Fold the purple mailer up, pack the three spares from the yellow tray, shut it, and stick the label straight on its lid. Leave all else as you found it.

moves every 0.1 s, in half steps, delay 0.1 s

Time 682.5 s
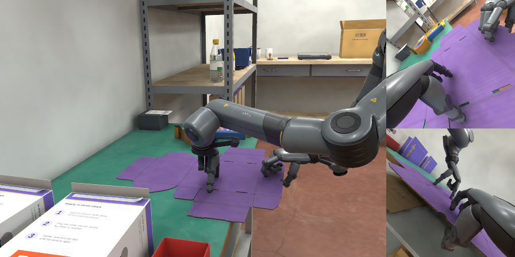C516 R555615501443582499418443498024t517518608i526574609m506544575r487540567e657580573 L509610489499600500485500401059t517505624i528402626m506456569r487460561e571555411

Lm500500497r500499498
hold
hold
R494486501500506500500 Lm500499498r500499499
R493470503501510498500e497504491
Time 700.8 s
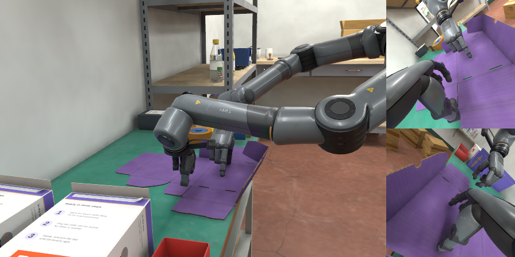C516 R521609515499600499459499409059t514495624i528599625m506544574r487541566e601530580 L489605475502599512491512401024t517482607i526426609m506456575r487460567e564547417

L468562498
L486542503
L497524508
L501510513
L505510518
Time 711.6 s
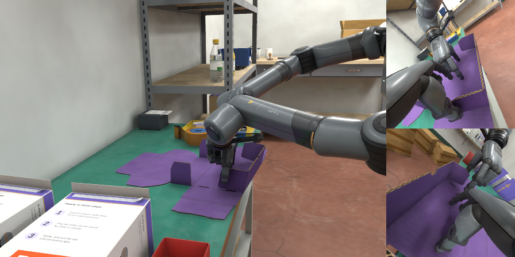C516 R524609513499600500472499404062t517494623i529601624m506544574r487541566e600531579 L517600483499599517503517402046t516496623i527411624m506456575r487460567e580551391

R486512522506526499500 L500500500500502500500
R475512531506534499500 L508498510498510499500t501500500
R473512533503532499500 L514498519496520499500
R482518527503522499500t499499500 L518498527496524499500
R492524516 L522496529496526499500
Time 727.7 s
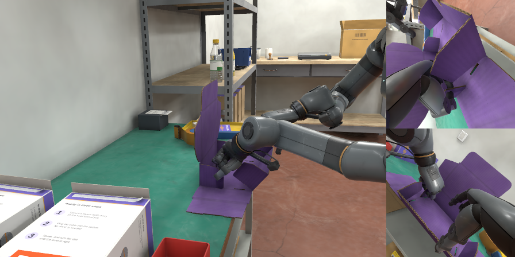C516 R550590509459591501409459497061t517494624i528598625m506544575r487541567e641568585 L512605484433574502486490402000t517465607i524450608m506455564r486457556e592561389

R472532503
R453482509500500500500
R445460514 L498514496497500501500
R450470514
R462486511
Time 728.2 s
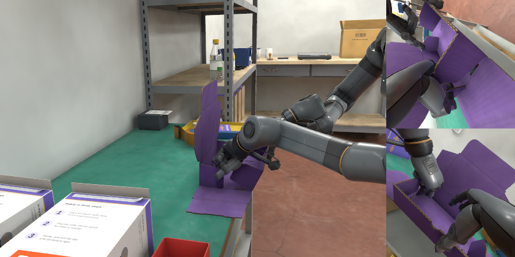C516 R542594510459591501409459502061t517493624i528598625m506544575r487541567e638570582 L512605484432573500487489401000t517465607i524450608m506455564r486457556e593562390

R474494507e483490503
R485498504 L498514496498498506500
L498514496501498517500
Rt500503501 L498514496503500524500
L499514497504500527500
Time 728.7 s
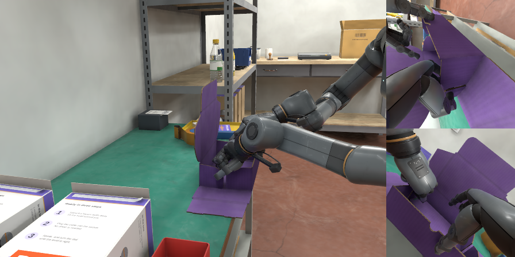C516 R536592512459591501409459502063t517492623i528598625m506544575r487541567e634568582 L512605484428569501489489401000t517465607i524450608m506455564r486457556e595564390

R496502499t500503501 L499514497504500527500
Rt500503501 L499514497504500527500
Rt500504501 L499514497503498521500
Lt506481490i499516488
L498512496498500503500
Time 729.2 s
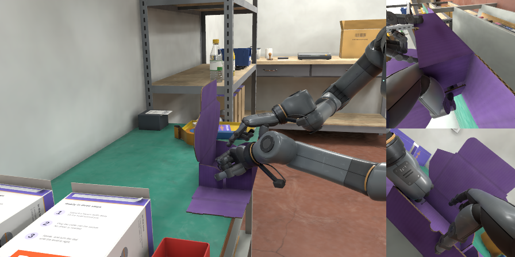C516 R536592512459591501409459501062t517493624i528598625m506544575r487541567e634568582 L511605484414551504491493401000t515466608i524451607m506455564r486457556e607572392

hold
Rt500504500
R499502502t500502500i500502499
R518504512t501496499i501507498
R545510530t501495499
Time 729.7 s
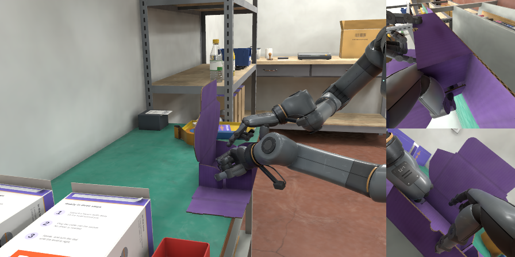C516 R536592512459591501409459501061t517493623i528599625m506544575r487541567e634568582 L511605484413550504491492401000t515466608i524451607m506455564r486457556e608572392

R562512555499498504500t500494498
R562506577498494513500t500497499e603464566
R558502589498490518500e615446569 Lt507480489i499515489
R559504592498490518500e620438558
R560504590497490519500e619434541
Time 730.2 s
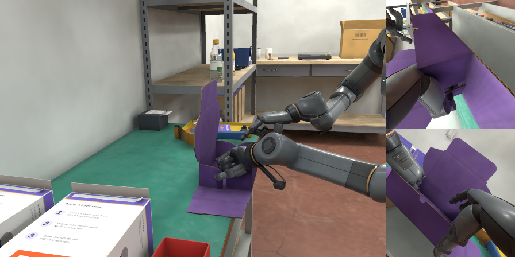C516 R551593528452587498413452498071t517487622i529605624m506544575r487541567e656561595 L511605484413550504491492401000t515466608i524451607m506455564r486457556e608572392

R559506588497490519500e617436523
R553520576498490518500e607460499
R547536563500492514500e584480486
R544550556499494512500e548468501
R546562557498494513500e509450518
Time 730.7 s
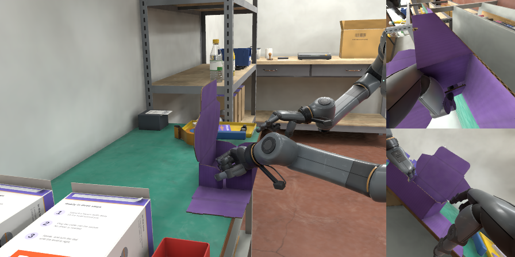C516 R566596548438578492423437492071t517487622i529605623m506544575r487541567e685548600 L511605484413550504491492401000t515466608i524451607m506455564r486457556e608572392

R548570558499492516500
R538566547497490515500 Lt507480488i499515490
R524558533497492512500
R515554524498494511500e466508508
R513554521499496509500e438500517
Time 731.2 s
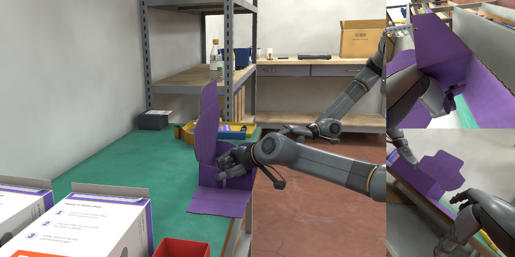C516 R576612561428569487432427488071t517487622i529605623m506544575r487541567e684540604 L511605484413550504491492401000t516466608i524451607m506455564r486457556e608572392

R499562519499496504500e418506515
R489570512501498503500e405520506
R487566506501498503500e406522500
R493538503e442512497
hold
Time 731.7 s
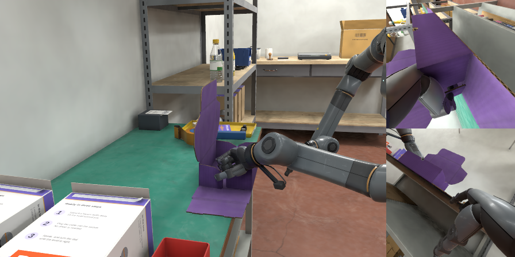C516 R576628565425564483438423487071t517487622i529605623m506544575r487541567e663544606 L512605484413550504491492401000t516466608i524451607m506455564r486457556e608572392

Lt508479487i499514491
hold
hold
hold
hold
R501498498
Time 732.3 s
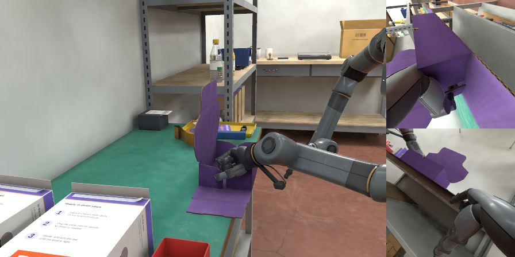C516 R576630565425564484437423486071t517487622i529605623m506544575r487541567e660544606 L512605484413550504491492401000t516466608i524451607m506455564r486457556e608572392

hold
R498500499
hold
hold
hold
hold
hold
hold
Lt508479486i499514492
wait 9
Lt509478485i499513493
hold
hold
hold
hold
hold
L497514498
hold
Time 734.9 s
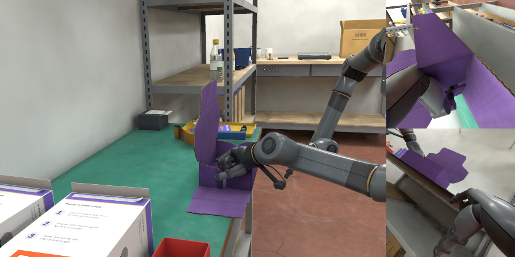C516 R576629565425564484437423486071t517487622i529605623m506544575r487541567e661544606 L512605484413550505490493401000t516466608i524450607m506455564r486457556e608572392

hold
hold
hold
hold
hold
hold
hold
hold
hold
hold
hold
hold
Lt509478484i499513494
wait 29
Lt508478483i499512494
hold
hold
hold
hold
hold
hold
hold
hold
hold
hold
hold
hold
hold
hold
hold
hold
hold
hold
R487500508513498502500
R477498516527494506500
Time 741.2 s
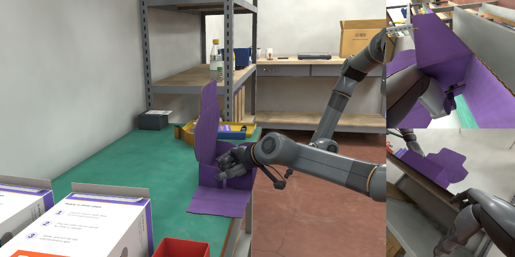C516 R576630565425564484438423485071t517487622i529605623m506544575r487541567e660543606 L512605484413550505490493401000t516466608i524450607m506455564r486457556e608572392

R472496520533492508500
R472498517532494507500
R464498514519496503500
R461496512507498500500
R471482512
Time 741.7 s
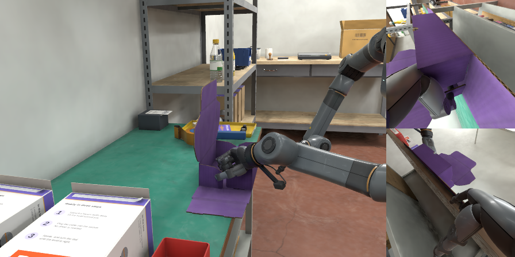C516 R569629569422562495443426465071t517487622i529605623m506544575r487541567e658542606 L512605484413550505490493401000t516466608i524450607m506455564r486457556e608572392

R486466510
R493458507
R492458502
R485446497501500491500
R481432492502500482500
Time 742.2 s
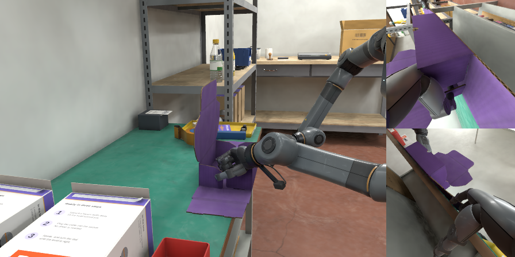C516 R565619571423564496442427464071t517487622i529605624m506544575r487541567e659533609 L512605484413550505490493401000t516466608i524450607m506455564r486457556e608572392

R478420483501502477500
R477420470499504473500
R473424461499504473500
R472430452498504474500i500502499
R474436442496504473500e492474502
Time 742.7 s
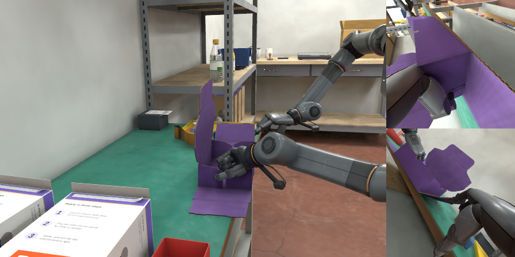C516 R560601566438578498427441465070t517487622i529604624m506544575r487541567e662519612 L511605484413550504491493401000t517466608i524450608m506455564r486457556e608572392

R478444432496504473500i501503498e470470502 Le505506503
R478454425498504474500i500502499e448468499 Le507506504
R479466423499502473500i500502499e436472496 Le506506506
R483484453500492478500i500500501 Li499511495
R488498489499478487500i500498501
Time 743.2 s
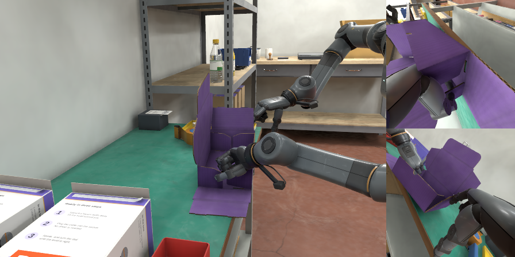C516 R556587548458591497414459469070t517487622i529603623m506544575r487541567e653511612 L511605483413550504491492401000t518468608i524450608m506455564r486457556e608572392

R489504512497472493500i500496501 L501514503
R490504515496470495500
R488504514496470495500
R487504513496470492500i500501500
R486504514496472492500i500501500
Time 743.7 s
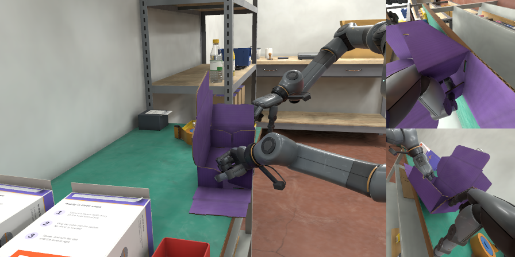C516 R553586548467593485421465450066t517487622i528597625m506544575r487541567e654514612 L511605483413550505490493401000t518468608i524450608m506455564r486457556e608572392

R485502512494472494500
R490500508497482498500
hold
R498500499
hold
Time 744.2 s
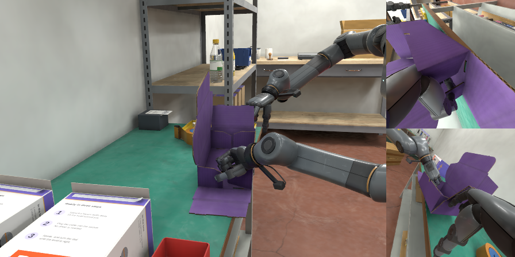C516 R551586550475594477430466437066t517487622i528594626m506544575r487541567e654520611 L511605483413550505490492401000t518468608i524450608m506455564r486457556e608572392

hold
hold
hold
Ri501504499
hold
hold
hold
hold
hold
Li499511496
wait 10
R502506530 L499516502
R503514560 L501518503
R504520570 L501520506
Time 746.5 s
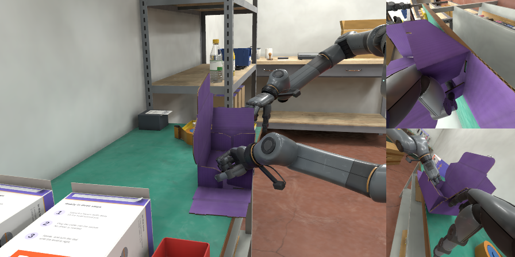C516 R552587554474594477430466437066t517487622i528596626m506544575r487541567e655520611 L511604484413550505490493401000t518467608i524450608m506455564r486457556e608572392

R503520557 L501522506
R501514532 L501522506
L503522507t503481490i499516487
R496502502i500499500 L501522506
hold
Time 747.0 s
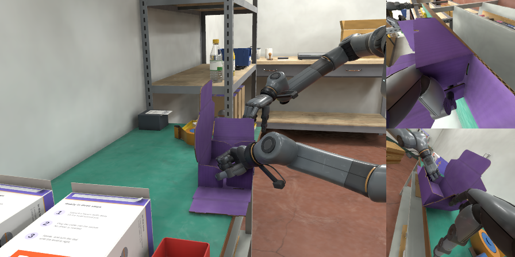C516 R553590564474594477431466437067t517487622i528598625m506544575r487541567e659523611 L512605485413549505491493401000t517466607i524451609m506455564r486457556e608573394

hold
Ri500498501
Ri500498501
hold
R496502502
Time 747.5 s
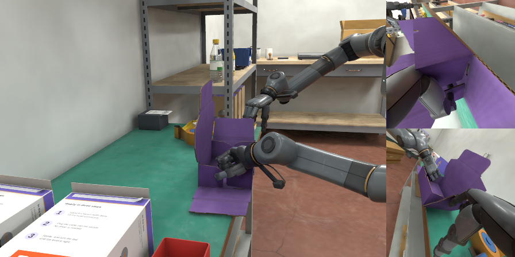C516 R553590564474594477430466437066t517487622i528595626m506544575r487541567e659523611 L512605486413549504491493401000t516467607i524451609m506455564r486457556e608574394

hold
Ri500501500
Ri500502499
hold
Ri500502499
hold
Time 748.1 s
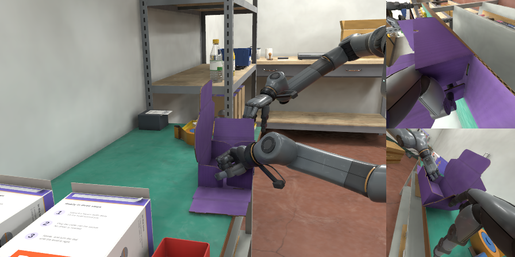C516 R552590564474594477430466437066t517487622i528595626m506544575r487541567e659523611 L512605486413549504491493401000t516467607i524451609m506455564r486457556e608574394

Ri500501500
Ri500500501
hold
Ri500499500
hold
Ri500502499
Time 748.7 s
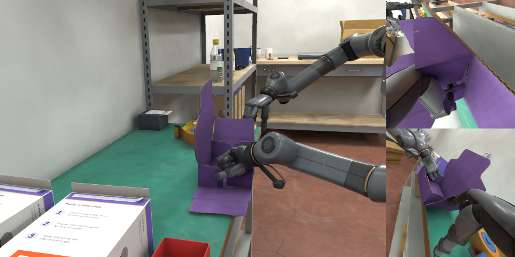C516 R552590564474594477430466437066t517487622i528596626m506544575r487541567e659523611 L512605486413549504491493401000t516467607i524451609m506455564r486457556e608574394

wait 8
Ri500499500
hold
hold
hold
hold
hold
hold
Ri500499500
hold
hold
Ri500499501
Ri500499501
hold
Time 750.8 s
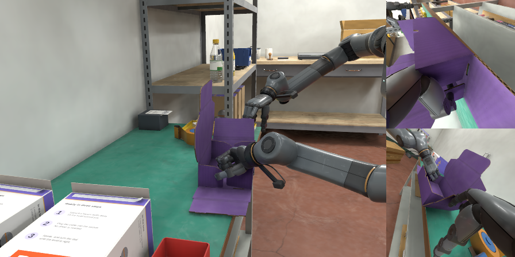C516 R552590564474594477430466437066t517487622i528595626m506544575r487541567e659523611 L512605486413549504491493401000t516467607i524451609m506455564r486457556e608574394

Ri500500499
Ri500502499
hold
hold
R491496484i500502500 L503520499498500503500
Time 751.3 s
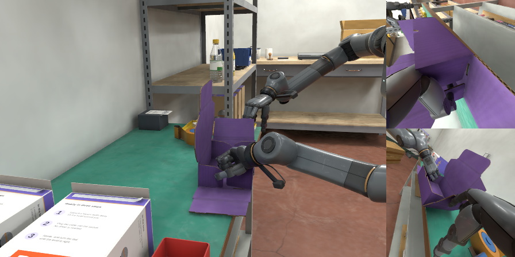C516 R552590564474594477430466437066t517487622i528595626m506544575r487541567e659523611 L512605486413549504491493401000t516467607i524451609m506455564r486457556e608574394

R482484462 L503520499499500509500
R472482445500492500500 L503520499499498509500
R462488441500482500500
R469494453498482499500 L501522498499500504500
R483498475i501505499
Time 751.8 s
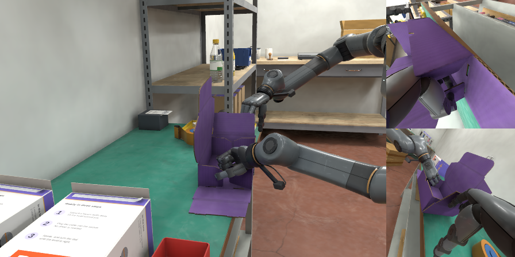C516 R548587555475594476434465433065t517487622i528592627m506544575r487541567e651523611 L512604486412547504492492401000t517468608i524451609m506455564r486457556e609575395

Ri501506498
R496504495501498498500i501507498
Ri501508498
hold
Ri501511498
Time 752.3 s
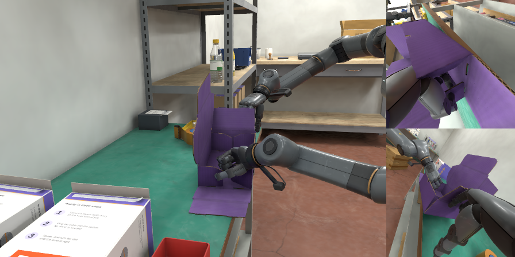C516 R546586552477594474437465431065t517487622i528594626m506544575r487541567e648524610 L512604486412546505490493401000t517468608i524451609m506455564r486457556e609574394

Ri501511498m500500502
Rm500501515r500498508
Ri501509497m500519537r500505531
Ri501509497m500550546r498536552
Rm500559533r495564545
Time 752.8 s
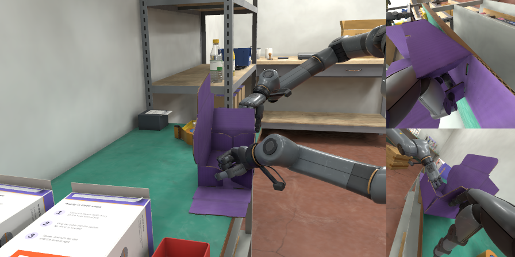C516 R546587552477594474437466430068t517487622i528597626m506545592r487538577e648524610 L512604486412546505490493401000t517468608i524451609m506455564r486457556e609574394

Rm500539514r495560523
Ri501510497m500519500r497530503
Ri501510496m500516497r499513498 L502524501
Ri501511496m500517497
Ri501510496m500515497
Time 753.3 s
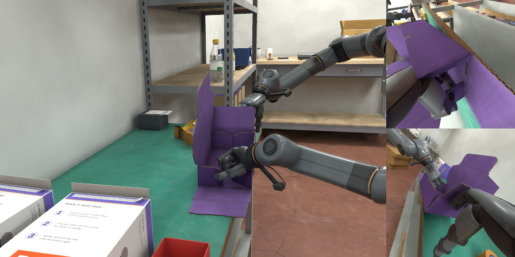C516 R546587552477594474437466431096t517487622i529601625m506601625r482602622e648524610 L512604485412546506490493401000t517468609i524451609m506455564r486457556e609574394

Ri501510496
Ri501510496
hold
R495500497i501509496m500503499
Rm500501500
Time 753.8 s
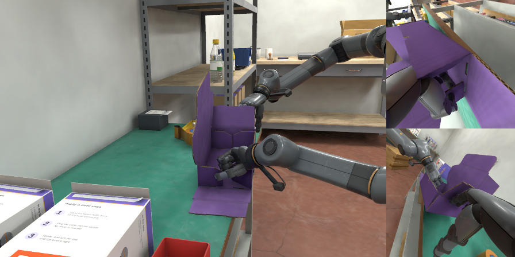C516 R546587552477594474437466430096t517487622i529606623m506613623r482607621e648524610 L512604485412546506490494401000t517469609i524451609m506455564r486457556e609574394

Rm500499500
Rm500498500
Rm500498500
Rm500498500
Rm500498501
Ri501509496m500498501
Rm500498501
hold
Rm500499500
Ri501510496
hold
Ri501511495
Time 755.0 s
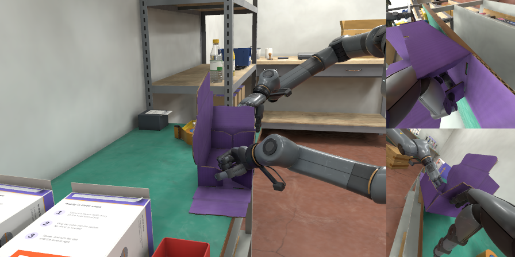C516 R546587552477594475437466430096t517487622i529605624m506607625r482607621e648524610 L512604485412546506490493401000t517469609i524451609m506455564r486457556e609574394

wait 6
Ri501509496
hold
hold
Ri501507497
hold
Ri500505498
R501504513i500503499 L501522503
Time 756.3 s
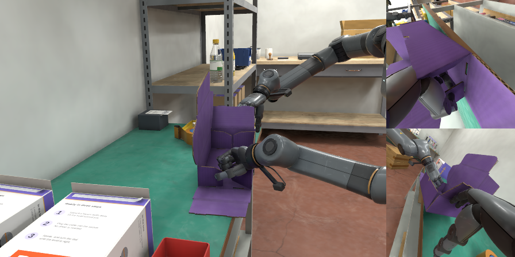C516 R546587552477594475437466430096t517487622i529606623m506607625r482607621e648524610 L512604485412546506490493401000t517469609i524451609m506455564r486457556e609574394

R508506534i500501500 L501520503497496505500
R514510548i500500501 L499516502
R514514550i500499501 L497512501498498506500
R508512534i500500499 L496510499
Ri500500499 L495506497499498509500
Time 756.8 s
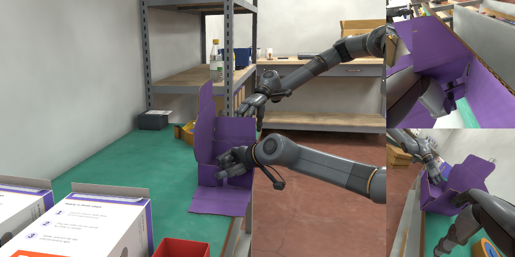C516 R549589562477594474437466430096t517487622i529604624m506607625r482607621e653524611 L512604486411546505491493401000t516466608i524451609m506455564r486457556e609575395

R494496484
R486488464i500501500
R483488453i500499501
R483492453i500497501
R489498466i500496501
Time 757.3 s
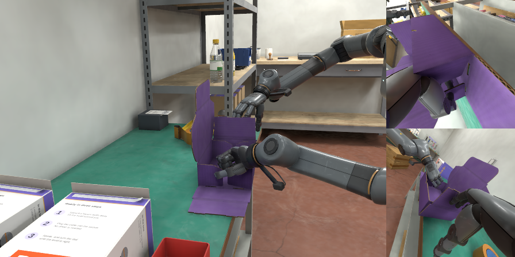C516 R547587555477594474437466430096t517487622i529602624m506607625r482607621e651524611 L511604486411545504492493401000t516466608i524451609m506455564r486457556e611576396

Ri500497501
Ri500498501
Ri500498501
hold
Ri500499500
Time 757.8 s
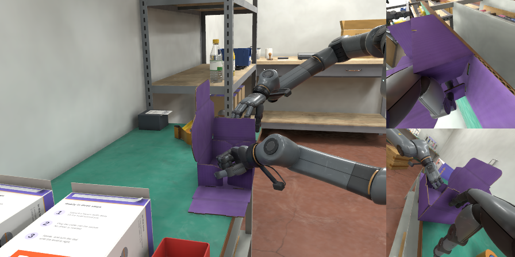C516 R546587552477594474437466430096t517487622i528597626m506607625r482607621e648524610 L511604486411545504492493401000t516466608i524451609m506455564r486457556e611576396

Ri500501499
hold
Ri500501500
Ri500500501
hold
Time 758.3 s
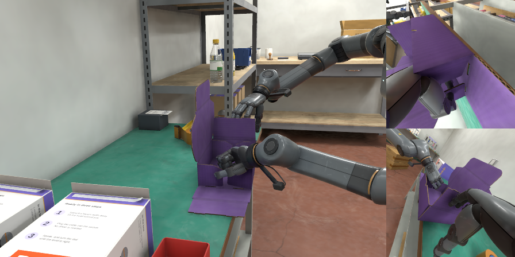C516 R546587552477594474437466430096t517487622i528596626m506607625r482607621e648524610 L511604486411545504492493401000t516466608i524451609m506455564r486457556e611576396

Ri500501499
Ri500504498
Ri501506498
Ri500504499
hold
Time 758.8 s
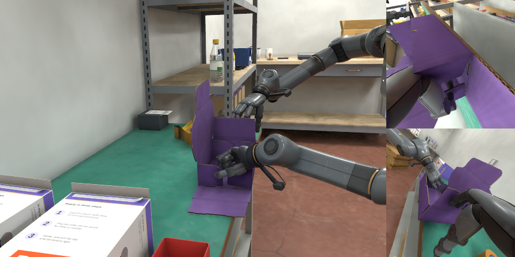C516 R546587552477594474437466430096t517487622i528599625m506607625r482607621e648524610 L511604486411545504492493401000t516466608i524451609m506455564r486457556e611576396

Ri500500501
hold
hold
Ri500502499
Ri500504498
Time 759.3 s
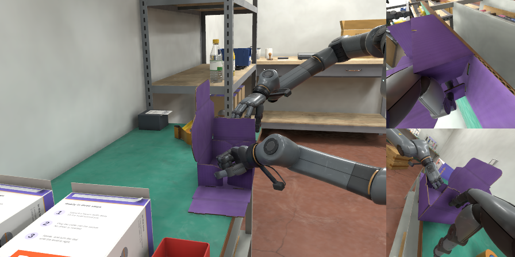C516 R546587552477594474437466430096t517487622i528598626m506607625r482607621e648524610 L511604486411545504492493401000t516466608i524451609m506455564r486457556e611576396

Ri501505498
hold
Ri500502500
Ri500500501
hold
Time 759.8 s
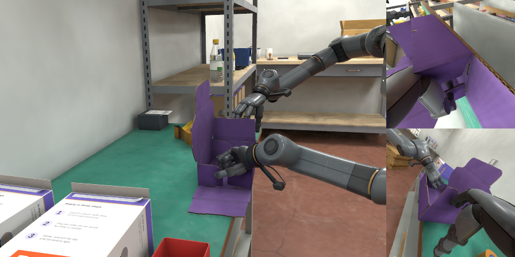C516 R546587552477594474437466430096t517487622i529601625m506607625r482607621e648524610 L511604486411545504492493401000t516466608i524451609m506455564r486457556e611576396

Ri500501499
Ri500503498
Lt506480489i499515488
Ri501507497
Ri501509497
Ri501510496
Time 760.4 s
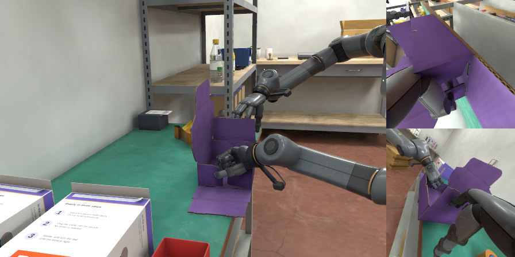C516 R546587552477594474437466430096t517487622i528599626m506607625r482607621e648524610 L511604486411544504492493401000t516466608i524451609m506455564r486457556e611576396

Rt500505502i500504499m500499500r500499500
R493496488501494498500t500511502i500497500m500495500r500495500 L498510496
R487490477503486499500t499509501 L499514494
R479492467504480498500t500505501i500495500m500495500r500496500
R472496462504478498500t500501500i500497499m500495500r500496500
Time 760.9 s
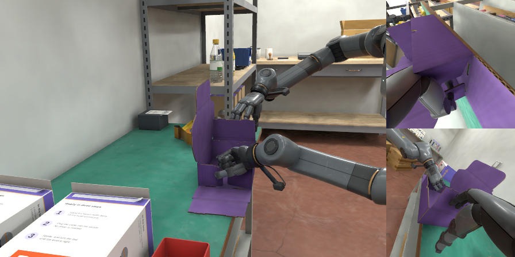C516 R544585549479594474442467426088t517495623i528597625m506603624r482602621e646524610 L511604486410544504492493401000t516466608i524451609m506455564r486457556e611576396

R469504460505478496500i500498499m500495500r500496500 L498514496
R467512459505476496500i500498499m500495500r500496500
R467520459504476498500t500502499i500497500m500495500r500496500
R468528462504476498500t500504500i500496500m500495500r500496500
R472534470505476496500t500505500i500495500m500495500r500496500
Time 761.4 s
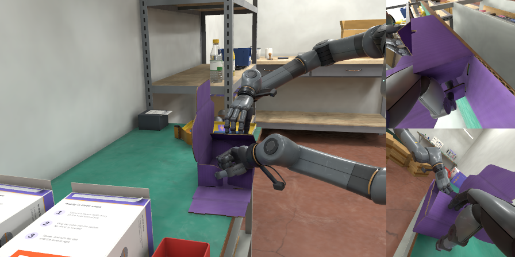C516 R536589538488596474461471413075t517498624i527586625m506595624r483596621e627528603 L511604486411545504492493401000t516466608i524451609m506455564r486457556e611576396

R474534478507478497500t500505500i500496500m500495500r500496500
R478532483512482496500t500504500i500495500m500495500r500496500
R480526487522484493500t500504500i500495500m500495500r500496500
R488522489529488493500t500504500i500495500m500495500r500496500
R493518493529496493500t500504500i500495500m500495500r500496500 L498512496
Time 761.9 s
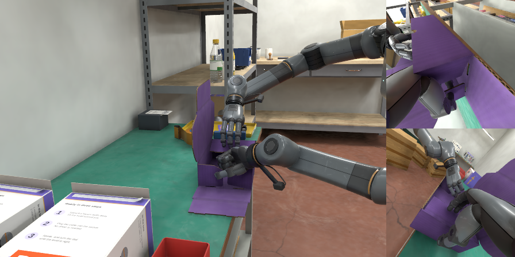C516 R532596534496599484475483405063t517504624i527580625m506588624r484590621e615530596 L511604486411545504492493401000t516466608i524451609m506455564r486457556e611576396

R496518495526500493500t500504500i500495500m500495500r500496500 L498510496
R496520495523500494500t500504500i500500499m500495500r500496500
R498522496522500496500t500504500i500501500m500495500r500496500 L498508496
R499522497519500496500t499504500i500502500m500495500r500495500
R500520500518500495500t499505500m500495500r500495500
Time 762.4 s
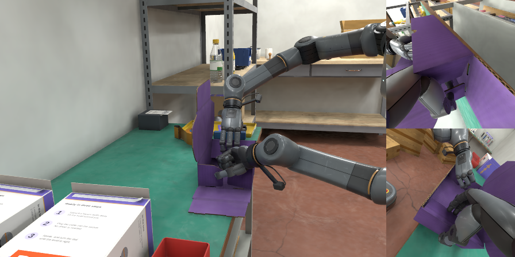C516 R531600533501600506475506403052t517510624i526577624m506580624r484584621e608523590 L511604486411545504492493401000t516466608i524451609m506455564r486457556e611576396

R499518502518500495500m500501500r500495500
R499516504518500495500t500504500r500495500
R501514503515500496500t500504500r500495500
R501512503511500498500t500504500r500495500 L497508498
R499510504t500505500r500494500
